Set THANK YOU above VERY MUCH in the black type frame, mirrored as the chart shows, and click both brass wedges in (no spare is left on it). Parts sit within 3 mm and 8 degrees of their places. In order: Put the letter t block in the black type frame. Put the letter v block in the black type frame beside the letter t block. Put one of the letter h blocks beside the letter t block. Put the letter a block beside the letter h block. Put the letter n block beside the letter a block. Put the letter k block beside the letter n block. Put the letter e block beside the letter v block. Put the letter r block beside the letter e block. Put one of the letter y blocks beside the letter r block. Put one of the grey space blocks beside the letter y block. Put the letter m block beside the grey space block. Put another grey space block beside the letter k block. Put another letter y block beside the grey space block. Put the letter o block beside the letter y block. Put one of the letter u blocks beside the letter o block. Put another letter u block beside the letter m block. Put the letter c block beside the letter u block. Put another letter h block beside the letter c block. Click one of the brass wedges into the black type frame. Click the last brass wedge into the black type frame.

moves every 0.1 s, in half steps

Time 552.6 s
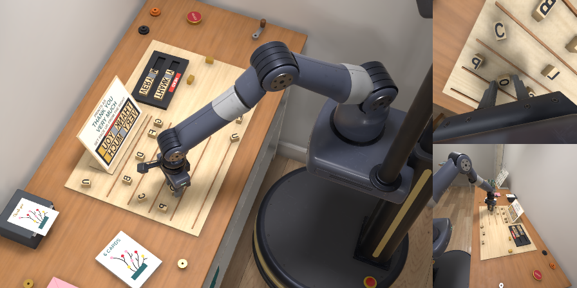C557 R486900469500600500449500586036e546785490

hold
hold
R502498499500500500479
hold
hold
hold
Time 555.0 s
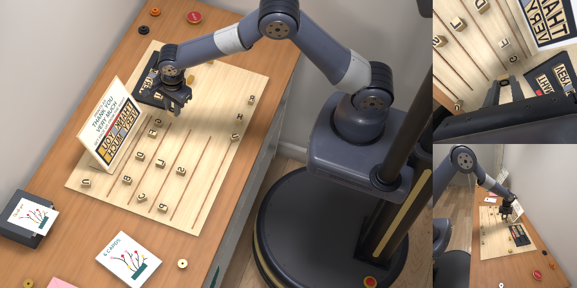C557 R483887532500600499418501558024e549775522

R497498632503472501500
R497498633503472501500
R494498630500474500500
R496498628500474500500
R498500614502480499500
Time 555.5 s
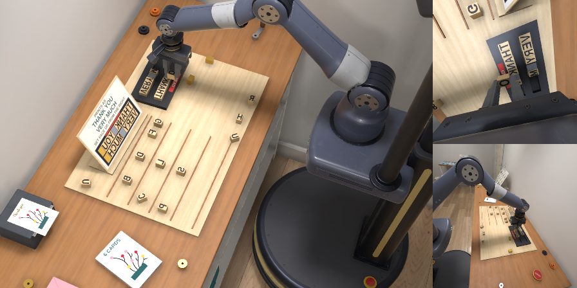C557 R481887568500600499406500535024e549782540

R497504594503488501500
R498512566
R500518540500498500500
R500518519
R499512504
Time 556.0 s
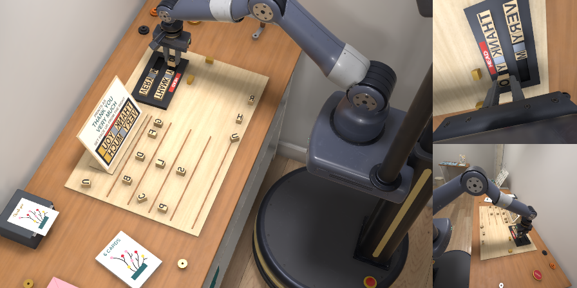C557 R481891581500600500405501531024e547789549

R501504497
hold
R502498499
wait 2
R502510499504500511500
R501520497506500519500
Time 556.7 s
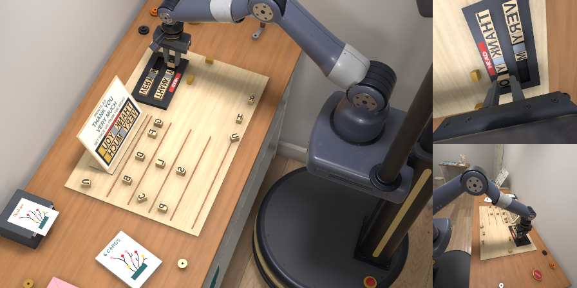C557 R480892581497600501405497531024e548788549

R504522499505500515500
R502520499502500508500
R504516499
R506510498499500496500
R501508497496500489500
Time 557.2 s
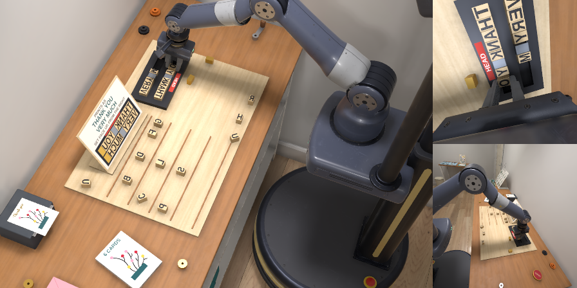C557 R481897580491600503406490531024e548788549

R499510496494500483500
R499510496496500487500
R499504498
hold
R502500499
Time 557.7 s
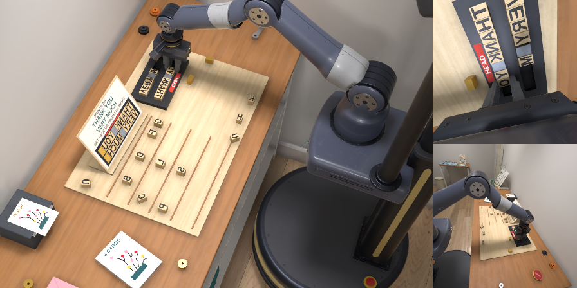C557 R480900580500600500405500531024e545794550

hold
hold
R502500499500500500510
R502500499500500500509
hold
hold
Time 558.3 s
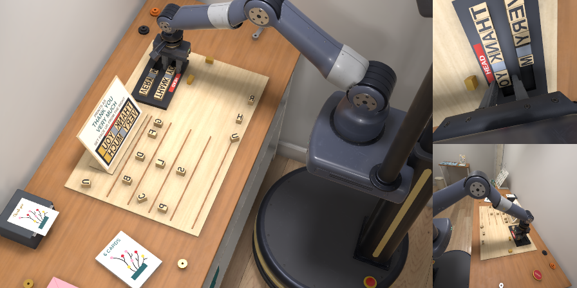C557 R480900579500600500405500531033e545794550

R502492499
R502478499
R501452497500498500500
R502424493502494499500
R499410479506486498494
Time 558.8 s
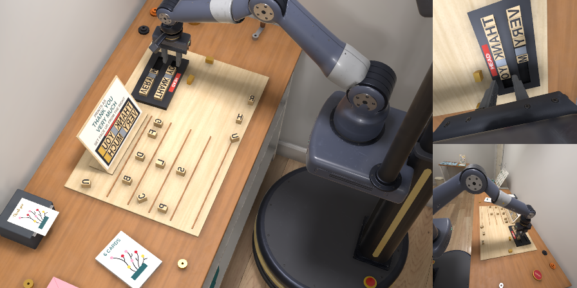C557 R480887578500600501404500528033e547788548

R497412459508478498500
R493430433512468498500
R489456409516456499500
R484478387521448499500
R483492377521444501500
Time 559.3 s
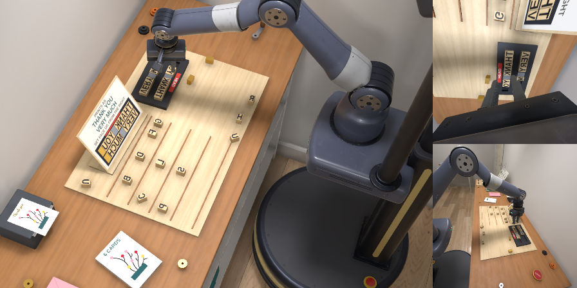C557 R477874555498599516401499490027e551776532

R480496370522442503500
R479498366521440506500
R476498369520442508500
R473496368520442510500
R462496371517442513500
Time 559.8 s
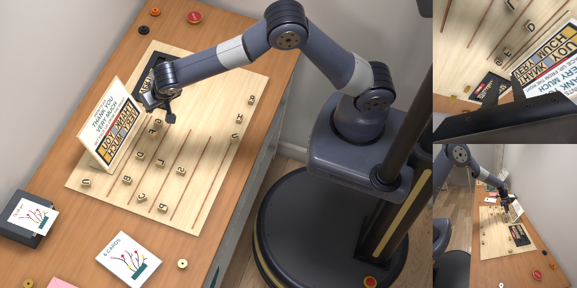C557 R469874518477593529422500438027e553771510

R444496373516440516500
R427496385514442518500
R408494393511442520500
R395494404509440520500
R385496413507440523500
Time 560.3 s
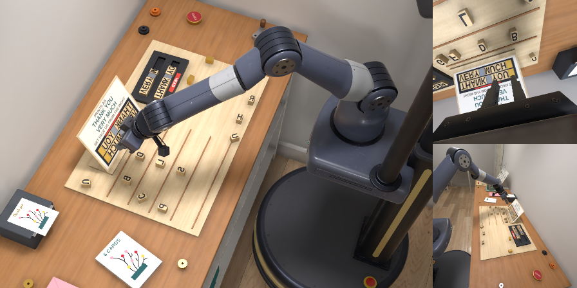C557 R445873488448584518467501405027e548779496

R388498423505446522500
R400502434502454518500
R420518448501466515500
R443542466499478511500
R463556478498486507500
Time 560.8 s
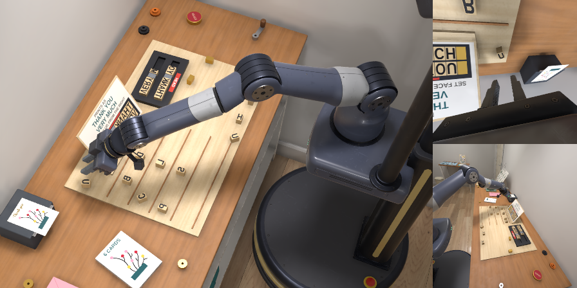C557 R423880472435576500501501400027e538799493

R481554494
R494538502
R499524504
R501510504
hold
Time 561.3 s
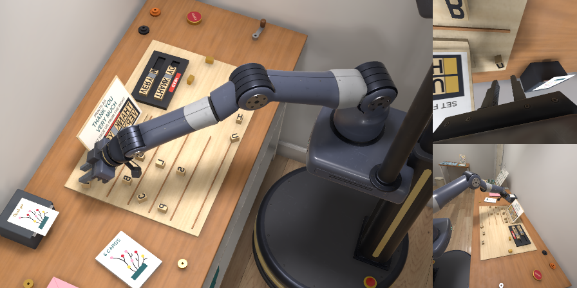C557 R422888471434575499502500400027e535808492

hold
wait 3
R503512501
R501528504
R501540504
R501540502
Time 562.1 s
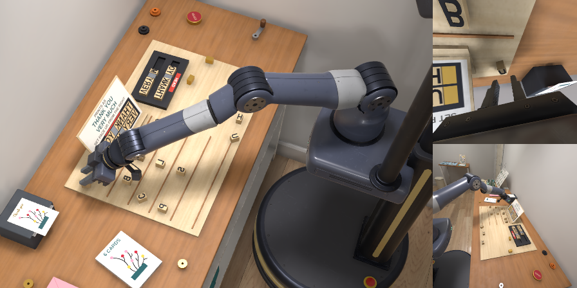C557 R421894472434575499502500400027e534811492

R503532501
R503516501
R503504501
hold
R503498501501500502485
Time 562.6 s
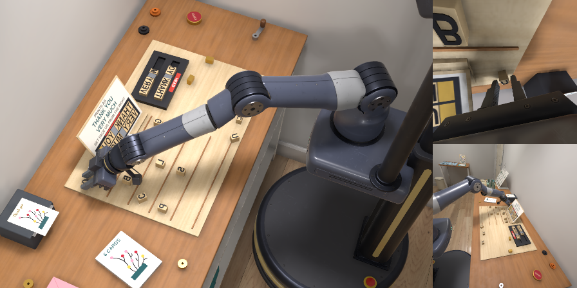C557 R421899472434575499502500400027e533815492

hold
hold
hold
hold
hold
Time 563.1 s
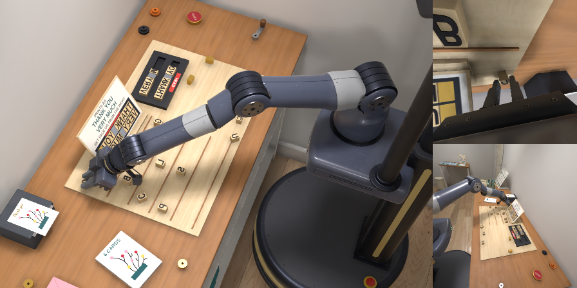C557 R421899472434575499502500400018e533815492

hold
hold
hold
R503498501500500500495
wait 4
R503484501
R504468501
R510450497
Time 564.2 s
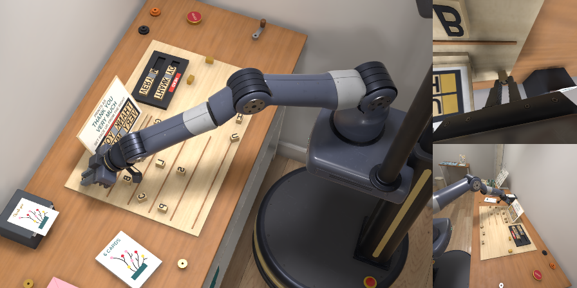C557 R422895472434575499502500400016e534812492

R520444489500502500500
R545452477500506500500
R570468464500510500500
R585484464500514500500
R589494477499518498500
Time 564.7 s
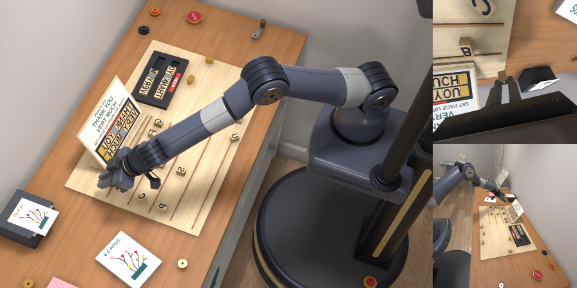C557 R438886464434575505493500400016e541795487

R587498507499520498500
R583498540500522500500
R577500580500524500500
R572500609500528500500
R568500625500530500500
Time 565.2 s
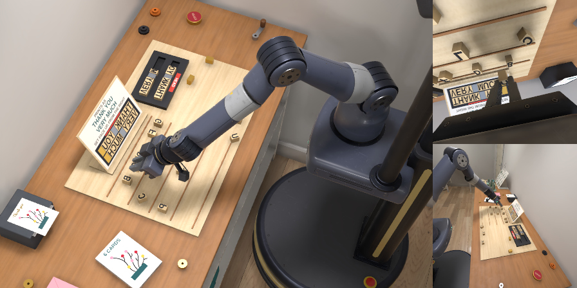C557 R459886483436575519471499404016e550780489

R563500629502530499500
R561500629502530499500
R561500629500530500500
R563498633500530500500
R562498631500530500500
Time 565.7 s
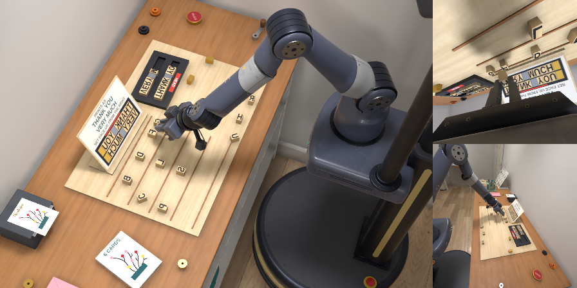C557 R476886517444575535446499416016e554771503

R561500621502528499500
R554502607502522499500
R542514583500516500500
R529530558500510500500
R514540531
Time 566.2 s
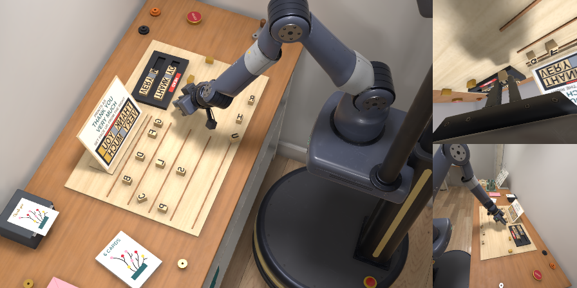C557 R487890540450575544433500425016e554769514

R507542515500502500500
R504530505
R503518501
R502514499
R502512499
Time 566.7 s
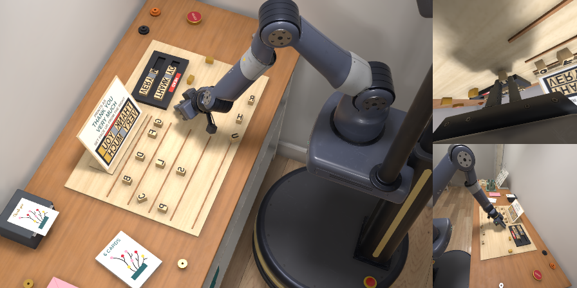C557 R487898541451575544433500426016e549775515

R501510502
R501506502
hold
hold
R502502499500500500512
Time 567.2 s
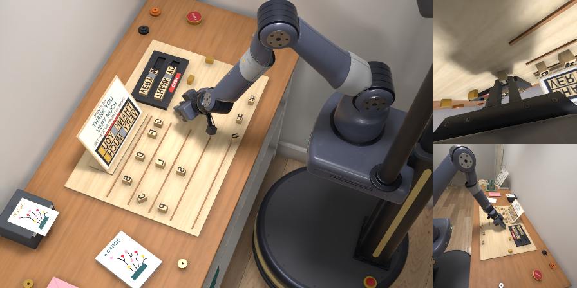C557 R487899541450575544433500426017e548776515

hold
hold
hold
R503492501
R503482501
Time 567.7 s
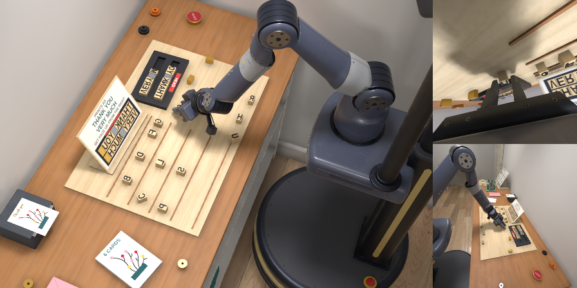C557 R487898541451575544433500426028e548776515

R503474503497510497500
R506472504493526492500
R509476501486538488508
R511484501481548487500
R513490500477554487500
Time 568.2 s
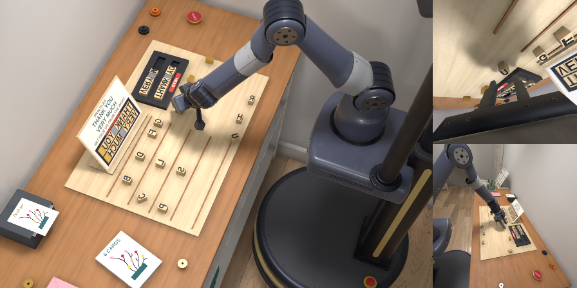C557 R488892542472583548413500451036e552772514

R514492498471564488500
R513488496467570490500
R510488492465572495500
R508486493464574499500
R504486494465574503500
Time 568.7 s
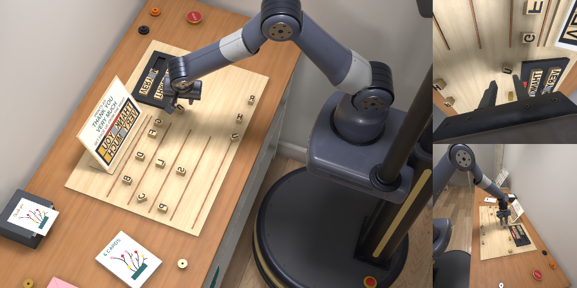C557 R491889540503597526401499516036e550774519

R501486496466574507500
R497488499470568512500
R497492503475560514500
R494500508481544513500
R493508511490526508500
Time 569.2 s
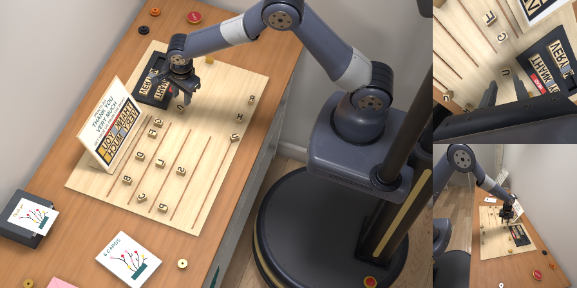C557 R489888541500600501424499565036e552773527

R496512508495512504500
R501510502
hold
hold
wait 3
R503512501500498500500
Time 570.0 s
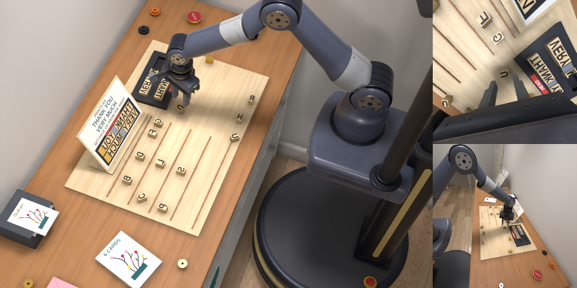C557 R489890541500600500426500567036e551774529

R503528501
R501538502
R500540500
R502532499
R502518499
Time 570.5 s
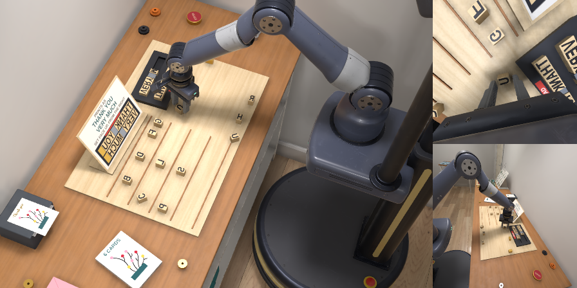C557 R489899541500600500425500567036e547779529

hold
hold
R503498501500500500479
R503498501
hold
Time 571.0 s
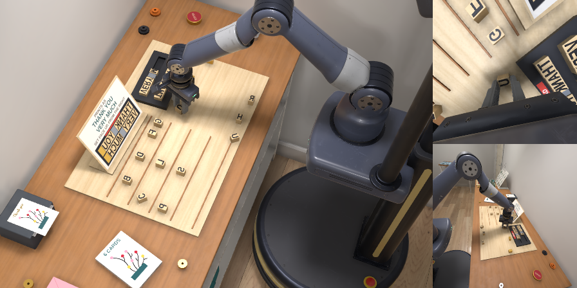C557 R489900541500600500425500567025e547780530

hold
hold
hold
R502484499
R503468501
R502452508500498500500
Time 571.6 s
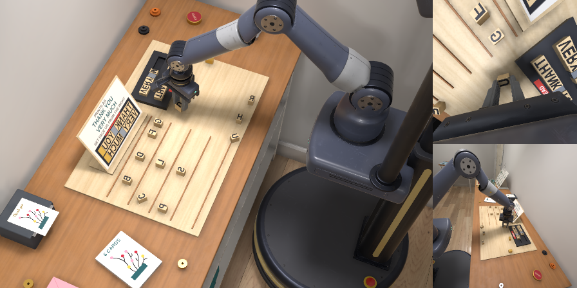C557 R489896541500600500425500566024e548778529

R501444521500494500500
R494452552500484500500
R488468586500474500500
R484484612500468500500
R481492628500462500500
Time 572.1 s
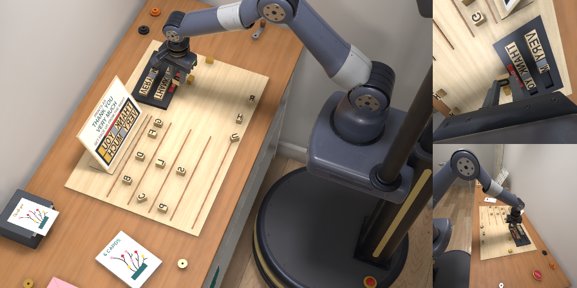C557 R485887563500600500413500549024e551777538

R484500623502464499500
R487504603503472501500
R491512575503482501500
R494518546500492500500
R498518520
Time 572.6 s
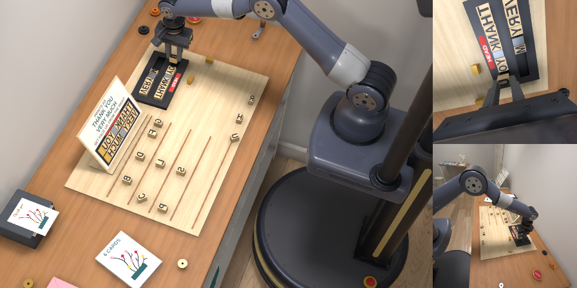C557 R482890584500600500405501531024e548789550

R502514506
hold
hold
hold
hold
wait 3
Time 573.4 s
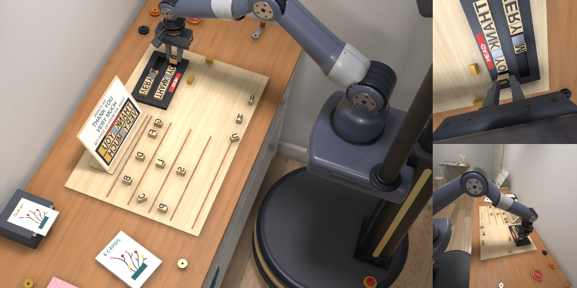C557 R482891584500600500405500532024e548790551

R500510500504500511500
R500520500506500519500
R502524499505500515500
R502522499502500508500
R504516499
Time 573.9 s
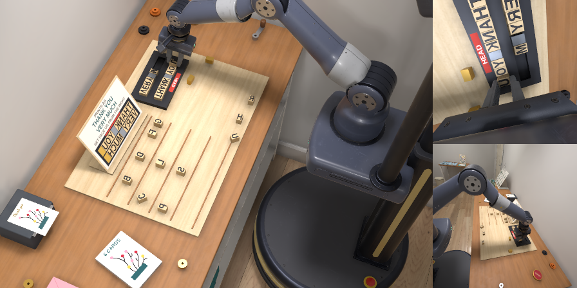C557 R482897584490599503406489531024e549788551

R506508498499500496500
R503508497496500489500
R499510496494500483500
R497510497496500487500
R499506498
